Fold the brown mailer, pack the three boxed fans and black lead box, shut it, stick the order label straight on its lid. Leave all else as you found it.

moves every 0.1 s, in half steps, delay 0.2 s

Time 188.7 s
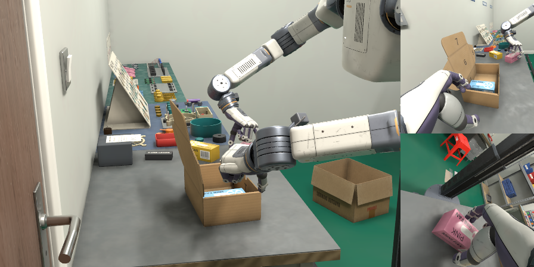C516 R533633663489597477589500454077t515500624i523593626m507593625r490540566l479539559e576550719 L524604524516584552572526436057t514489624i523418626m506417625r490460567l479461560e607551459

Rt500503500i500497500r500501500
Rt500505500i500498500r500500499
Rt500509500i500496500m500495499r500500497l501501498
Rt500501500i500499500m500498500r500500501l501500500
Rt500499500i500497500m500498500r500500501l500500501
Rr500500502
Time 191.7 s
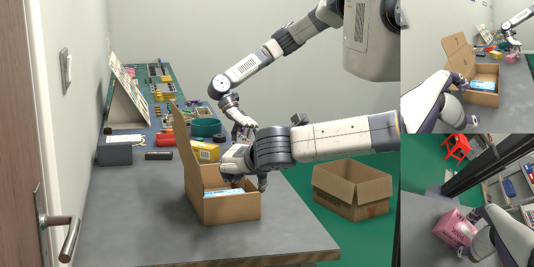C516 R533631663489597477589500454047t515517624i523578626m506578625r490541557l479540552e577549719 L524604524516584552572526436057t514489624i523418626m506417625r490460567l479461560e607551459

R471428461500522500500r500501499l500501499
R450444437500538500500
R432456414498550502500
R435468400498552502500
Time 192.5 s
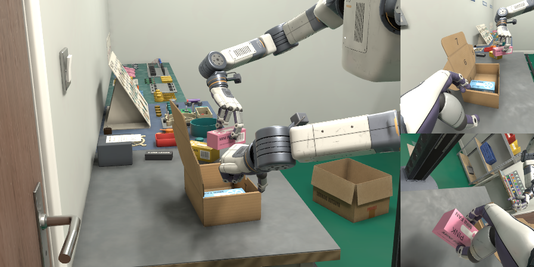C516 R516611635479597486558501419047t515517624i523578626m506578625r490542556l478542551e567551713 L524604524516584552572526436057t514489624i523418626m506417625r490460567l479461560e607551459

R485498390500524502500
R485500390500522502500
R487500392500522500500
R485500392500524500500
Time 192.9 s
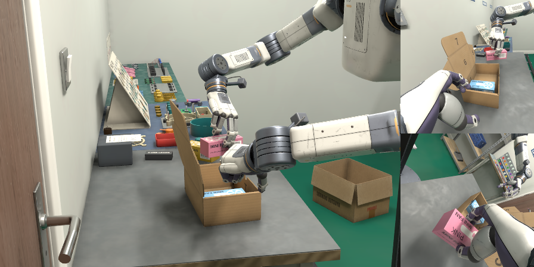C516 R512611613477597489544500410047t515517624i523578626m506578625r490542556l478542551e559558702 L524604524516584552572526436057t514489624i523418626m506417625r490460567l479461560e607551459

R485498390500524500500
R487498392498522502500
R487498400498520502500
R492500434500514500500e477510451
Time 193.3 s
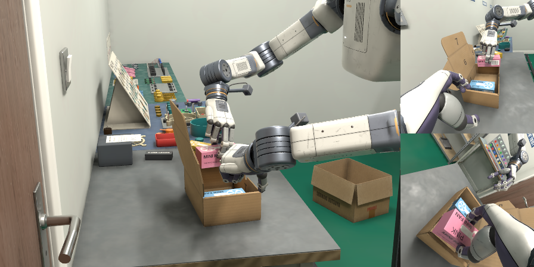C516 R509611590475597493529500404047t515517624i523578626m506578625r490542556l478542551e551565687 L524604524516584552572526436057t514489624i523418626m506417625r490460567l479461560e607551459

R497500474500506500500
hold
hold
hold
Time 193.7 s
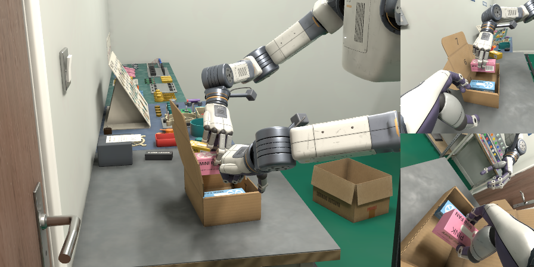C516 R508611582475597495523500403047t515517624i523578626m506578625r490542556l478542551e548566680 L524604524516584552572526436057t514489624i523418626m506417625r490460567l479461560e607551459

hold
R500534500500498500500
R498568502
R500586502500498500500
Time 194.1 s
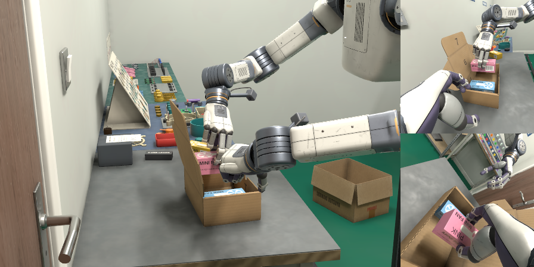C516 R508613582475597494523500403047t515517624i523578626m506578625r490542556l478542551e548567680 L524604524516584552572526436057t514489624i523418626m506417625r490460567l479461560e607551459

R500582502
R502566500
R500544500
R500520500t500511499i499494499m500494499r500501500
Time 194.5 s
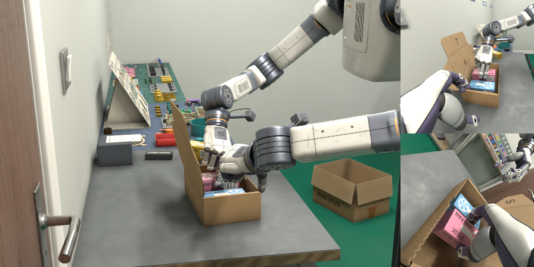C516 R508630582475597494524500403047t515517624i523578626m506578625r490542556l478542551e552572678 L524604524516584552572526436057t514489624i523418626m506417625r490460567l479461560e607551459

R502508500t500508499i499496499m500496499
Rt500503500i500499500m500499500
Rt500499500i500501500m500501500r500499500
Rt500497500i500503500m500503500
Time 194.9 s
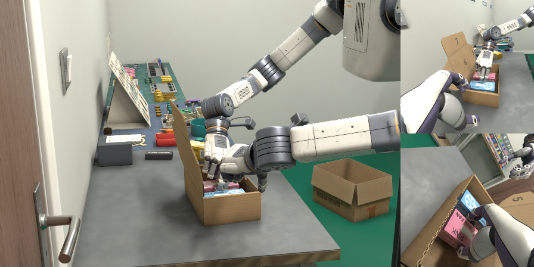C516 R508632582475597494524500403048t515515624i523579625m506578625r490543556l478541551e552573677 L524604524516584552572526436057t514489624i523418626m506417625r490460567l479461560e607551459

Rt500497500i500504500m500504500
hold
hold
Rm500502500
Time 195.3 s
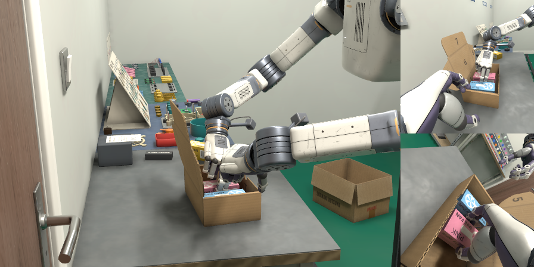C516 R508632582475597494524500403055t515512624i523582625m506582625r490542556l478541551e552573677 L524604524516584552572526436057t514489624i523418626m506417625r490460567l479461560e607551459

Rt500497500i500502500m500504500r500500502l500499501
Rm500505500r500500504l501497503
Rr500499503l501498505
Rm500503500r500499506
R500500500496500500500
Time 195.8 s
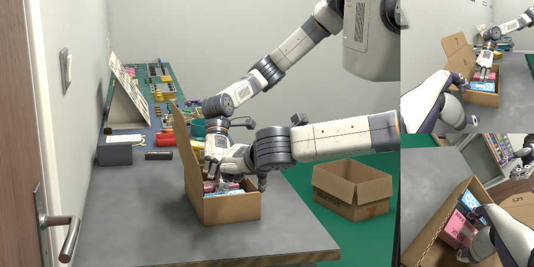C516 R508632582475597494524500403061t515509624i523584625m506586625r490541560l479539554e552573677 L524604524516584552572526436057t514489624i523418626m506417625r490460567l479461560e607551459

R500494506478500493500r500499504l500501503
R500488512458502489500r500500502l500500503
R498484516446502487500m500498500r500500502
R498486510446504489500l500500502
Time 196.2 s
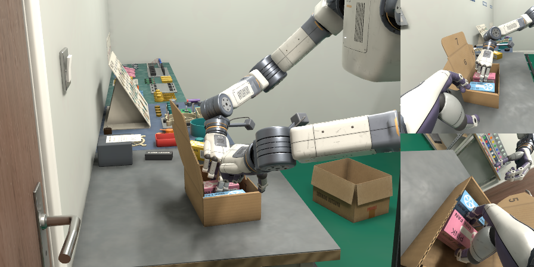C516 R508630583480595475523480405062t515509624i523584625m506587625r490540565l479539558e556574681 L524604524516584552572526436057t514489624i523418626m506417625r490460567l479461560e607551459

R500490494464502493500m500497500l500500501
R505496472484502498500
R507498460
R509502458
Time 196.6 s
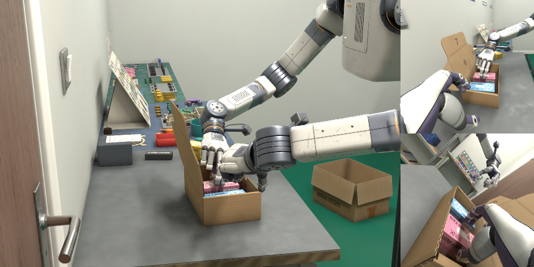C516 R508628580483588456520459411061t515509624i523584625m506585625r490540566l478539559e563579681 L524604524516584552572526436057t514489624i523418626m506417625r490460567l479461560e607551459

R511500460
R509494466
R506466486
R502438516502500500500e485470538
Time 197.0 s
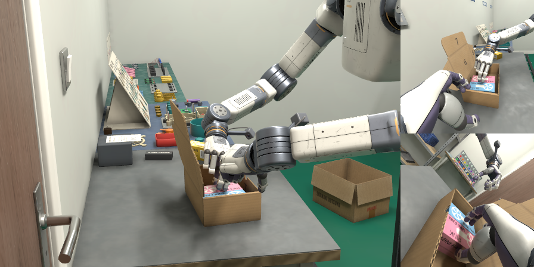C516 R510627572483588456520459411061t515508624i523584625m506584625r490540566l478539559e562581677 L524604524516584552572526436057t514489624i523418626m506417625r490460567l479461560e607551459

R496438560510508500500
R489456594518518498500
R485474620524526499500
R480484632528528501500
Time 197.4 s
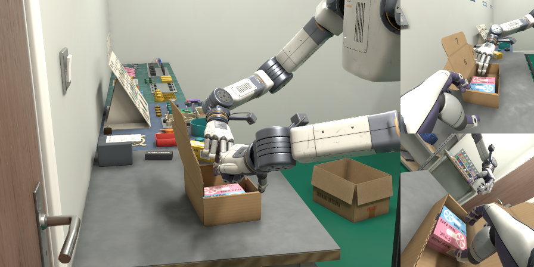C516 R509616586480592466512467406061t515509624i523584625m506584625r490540566l478539559e560573688 L524604524516584552572526436057t514489624i523418626m506417625r490460567l479461560e607551459

R480490634530528501500
R480490632530530499500
R480490636530530499500
R480494636528530501500t500498500i500503500m500503500
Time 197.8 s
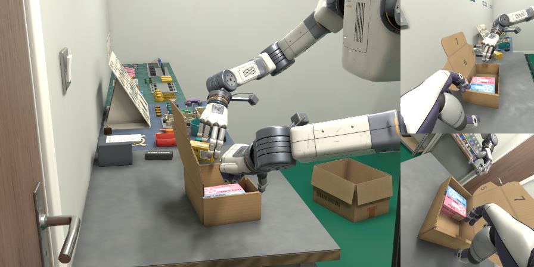C516 R505614615475596490492488401061t515509624i523584625m506584625r490540566l478539559e566562705 L524604524516584553572526436057t514489624i523418626m506417625r490460567l479461560e607551459

R480500636520534501500
R482508632512538498500t500495500i500505500m500505500
R484512634506540498500
R484516636502542500500t500494500i500505500m500505500
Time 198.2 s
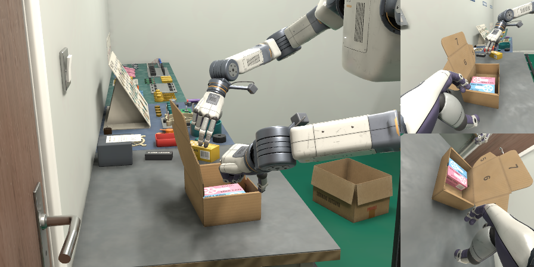C516 R501615643476597508468500405068t515506625i523589626m506588625r490540566l478539559e574551717 L524604524516584552572526436057t514489624i523418626m506417625r490460567l479461560e607551459

R484518636500542500500m500504500
R487516626500538500500
R492510580500524500500i500501500
hold
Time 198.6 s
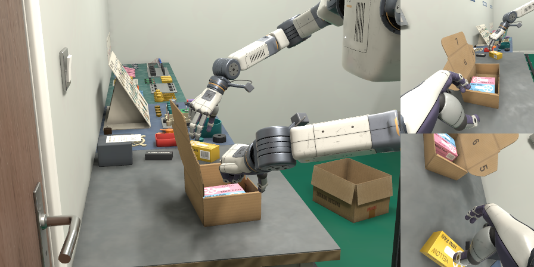C516 R499617667479597514445500417076t515501625i523592626m506593625r490540566l478539559e584542725 L524604524516584552572526436057t514489624i523418626m506417625r490460567l479461560e608551459

R498500502
hold
hold
R498532500500498500500
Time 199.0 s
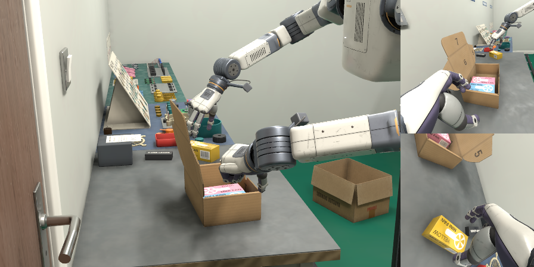C516 R498618671479597515442500419077t515501625i523593626m506593625r490540566l478539559e585541725 L524604524516584552572526436057t514489624i523418626m506417625r490460567l479461560e607551459

R496562500500496500500
R496572500e486532484
R498558500
R500534500
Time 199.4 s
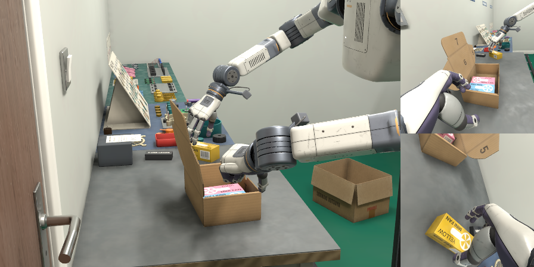C516 R497629671479597515443500418077t515501625i523593626m506593625r490540566l478539559e583546723 L524604524516584552572526436057t514489624i523418626m506417625r490460567l479461560e607551459

hold
hold
Ri500501500
Rt501505500i500498500m500498500
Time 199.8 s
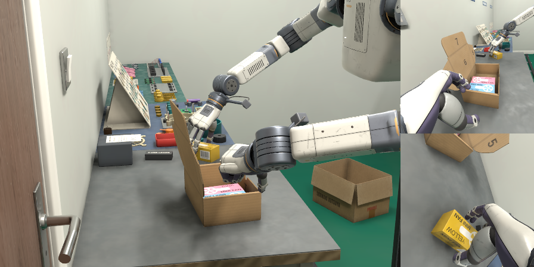C516 R498632671479597515443500418077t515501625i523593626m506593625r490540566l478539559e582548722 L524604524516584552572526436057t514489624i523418626m506417625r490460567l479461560e607551459

Rt500502500
Rt500505500m500497500
Rt500502500i500497500m500496500
Rt500503500i500499500m500498500
Rt500508500i500496500m500496500r500500498l501500499
Rt500502500i500499500m500499500r499500500l501500500
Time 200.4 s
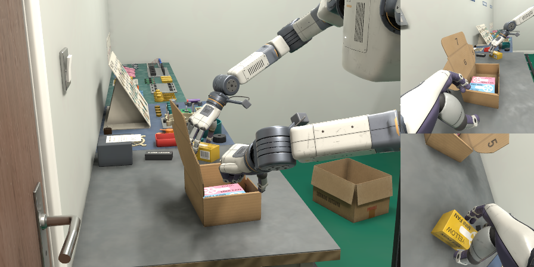C516 R497632671479597515443500418068t515506625i523589626m506589625r490540566l478539559e582548722 L524604524516584552572526436057t514489624i523418626m506417625r490460567l479461560e607551459

Rt500506500i500496500m500496500r500500499l500500499
Rt500501500i501500500m500499500r500500501l500500501
Rt500506500i500497500m500497500r500500499l500500499
Rt500499500i501500500m500499500r500500501l500500501
Rt500504500i500497500m500497500l501500500
Rt501510499i500494500m500494499r500501498l500500498
Rt501510499i499495500r500500497l501500497
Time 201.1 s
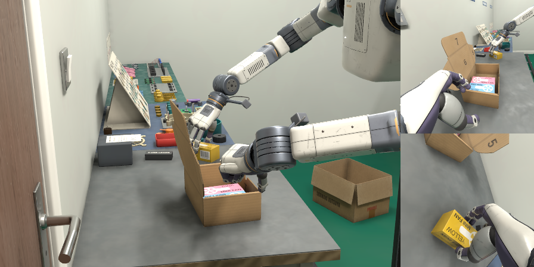C516 R497632671479597515443500418057t515513625i524586626m506584625r490540565l479539559e582548722 L524604524516584552572526436057t514489624i523418626m506417625r490460567l479461560e607551459

Rt501511499i499495500m500494499r500500497
Rt500509499i500496500r500500497l501501498
Rt500512498i500492499m500491499r500500497l500500498
Rt500513498m500491499l500500498
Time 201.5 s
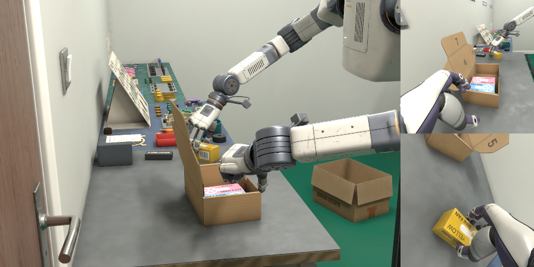C516 R497632671479597515443500418048t516518624i523581626m506581625r490540562l479539556e582548722 L524604524516584552572526436057t514489624i523418626m506417625r490460567l479461560e607551459

Rm500491499r500500497l500500498
Rl500501498
Rr500501497l500501498
hold
hold
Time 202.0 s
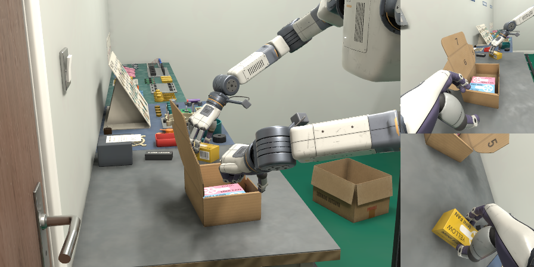C516 R497632671479597515443500418047t515518624i524580625m506580625r490541557l479541552e582548722 L524604524516584552572526436057t514489624i523418626m506417625r490460567l479461560e607551459

R500464498t500514497r499501499l500501499
R500428492500496500500
R501414470500484500500
R504426440500470500500r500502499
R505442404500454500500
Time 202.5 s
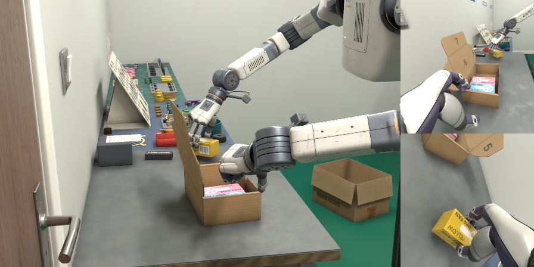C516 R497623670478597514445500417047t515518624i524580625m506580625r490542556l478541551e583543724 L524604524516584552572526436057t514489624i523418626m506417625r490460567l479461560e607551459

R505456380500444500500
R510470372500448500500
R511480376500460500500
R515490382500470498500
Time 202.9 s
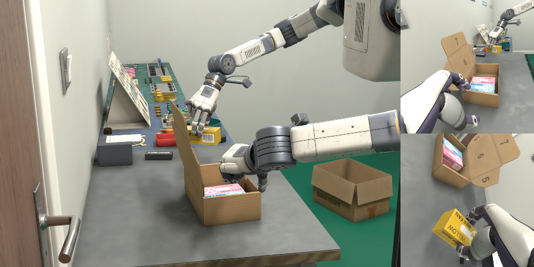C516 R499611646474596506479500402047t515518624i524580625m506580625r490543556l478542551e574547719 L524604524516584552572526436057t514489624i523418626m506417625r490460567l479461560e607551459

R517496382498474500500
R517500384498476500500
R515500384498476500500
R515498384500476500500
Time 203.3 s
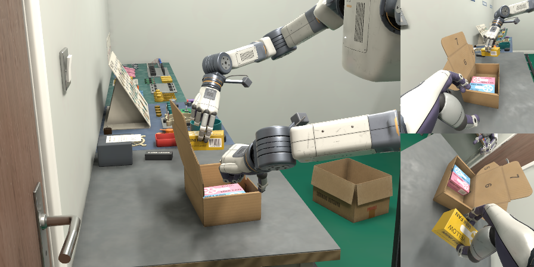C516 R502610625474597501496500400047t515518624i524580625m506580625r490543556l478542551e564556708 L524604524516584552572526436057t514489624i523418626m506417625r490460567l479461560e607551459

R517500382500476500500e444526424
R517500384500476500500
R515498392500476500500
R510498432500484500500
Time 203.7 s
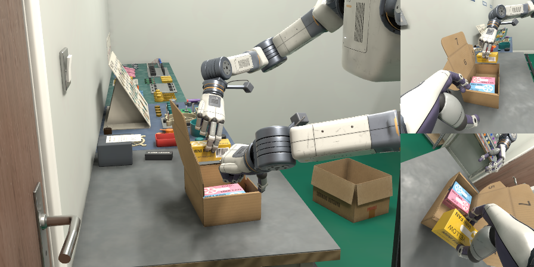C516 R505610601474597497514500401047t515518624i524580625m506580625r490543556l478542551e553562693 L524604524516584552572526436057t514489624i523418626m506417625r490460567l479461560e607551459

R503500474
hold
hold
hold
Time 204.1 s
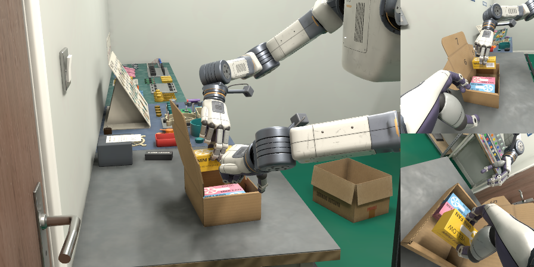C516 R506610588475597495523501403047t515518624i524580625m506580625r490543556l478542551e549564686 L524604524516584552572526436057t514489624i523418626m506417625r490460567l479461560e607551459

hold
R500534502
R502568504
R502588504
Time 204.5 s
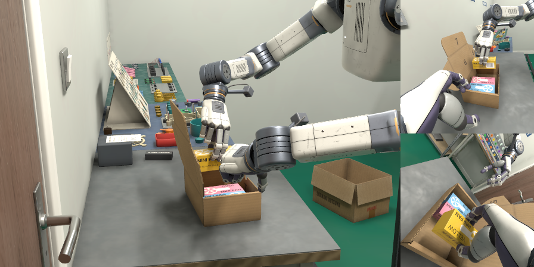C516 R506610589475597494523500403047t515518624i524580625m506580625r490543556l478542551e550564686 L524604524516584552572526436057t514489624i523418626m506417625r490460567l479461560e607551459

R500582502
R500566500
R502544500
R500520500t501513498m500492498
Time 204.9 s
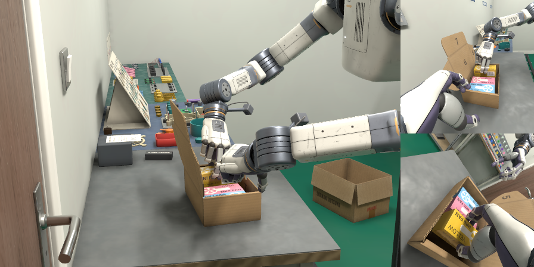C516 R506628589475597494523500403047t515518624i524580625m506580625r490543556l478542551e553570683 L524604524516584552572526436057t514489624i523418626m506417625r490460567l479461560e607551459

Rt501510499i500496500m500494499
Rt500503500i500499500m500498500
Rt500499500i500501500m500502500
Rt500497500i500504500m500504500
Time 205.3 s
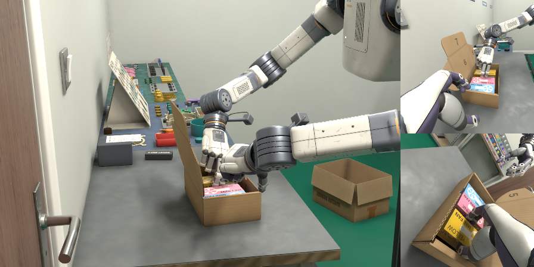C516 R506630589474596493523499403047t515517624i524580625m506579625r490543556l478542551e554571683 L525604524516584552572526436057t514489624i523418626m506417625r490460567l479461560e607551459

hold
hold
hold
Rm501503501
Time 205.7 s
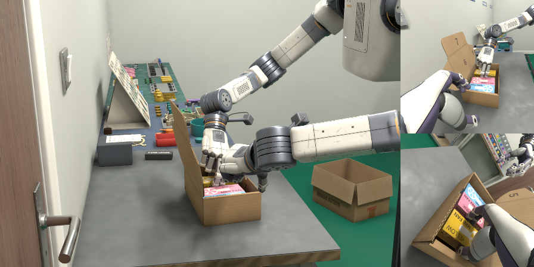C516 R506630589474596494523499403051t515516624i524582625m506581625r490543556l478542551e554571683 L525604524516584552572526436057t514489624i523418626m506417625r490460567l479461560e607551459

R502500502i500502500
R504468502t500497500m501504501
R504432506i500501500
R501414522t500497499i500498500m500499500
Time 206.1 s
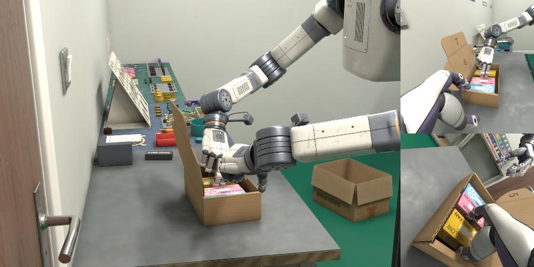C516 R507630589475597494523500403052t515516624i524584625m506582626r490543556l478542551e553570683 L524604524516584552572526436057t514489624i523418626m506417625r490460567l479461560e607551459

R503428546500504500500t500498500r500499502l500499502
R496452586500508500500r500498506l500499503
R491474620500510498500r500499504l501497504
R476486635500510498500r500497504l501499505
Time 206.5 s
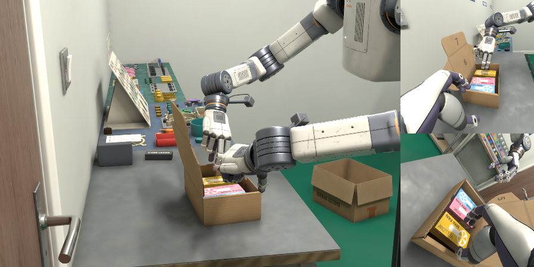C516 R507614599474596495520500402056t515512624i524582625m507583626r490542558l478541553e555564693 L524604524516584553572526436057t514489624i523418626m506417625r490460567l479461560e607551459

R462490635500512500500t500499500r500498504
R442494626500514500500l500500503
R427496620500514500500i500501500m500501499e513466532
R419498618502514500500r500500502l500500502
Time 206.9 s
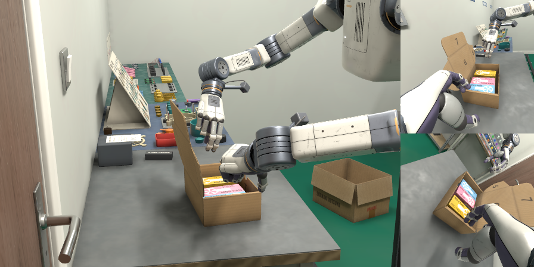C516 R501612623474597496513500401056t515512624i524582625m507582626r490540563l479539557e563556708 L524604524516584552572526436057t514489624i523418626m506417625r490460567l479461560e607551459

R417498618502514500500t500499500
R419498618500514500500i500501500
R419498616500514500500t500498500i500501500m500501500r500501501
R419506610502514500500
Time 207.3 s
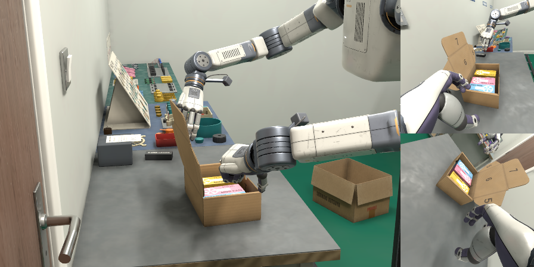C516 R485611647474597499503500400057t515511624i524583625m507583625r490540565l478539560e563552710 L524604524516584552572526436057t514489624i523418626m506417625r490460567l479461560e608551459

R423520594502514500500t500499500
R432554562502512500500
R445582530500510500500
R468566507
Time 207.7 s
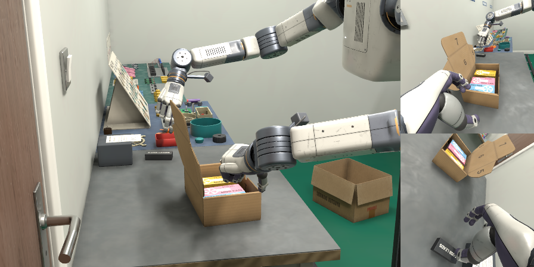C516 R467615670474597502492500400059t515510624i524584625m507584625r490540566l478539560e556553704 L524604524516584552572526436057t514489624i523418626m506417625r490460567l479461560e607551459

R488530500
hold
hold
R502500500502502500500
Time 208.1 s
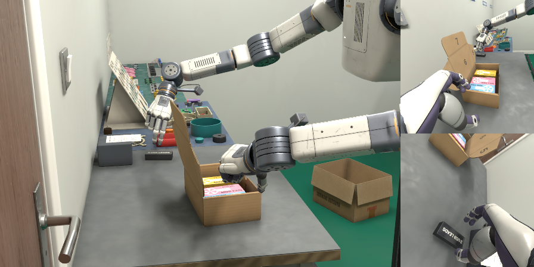C516 R463624671475597502490500400059t515510624i524584625m507584625r490540566l478539560e552556697 L524604524516584552572526436057t514489624i523418626m506417625r490460567l479461560e607551459

hold
hold
hold
R494530500500496500500
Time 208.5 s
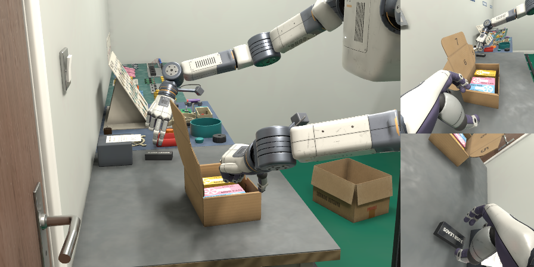C516 R463624671475597503489500401059t515510624i524584625m507584625r490540566l478539560e553556698 L524604524516584552572526436057t514489624i523418626m506417625r490460567l479461560e607551459

R490562498498492502500
R492572496
R496558498500498500500
R498532500
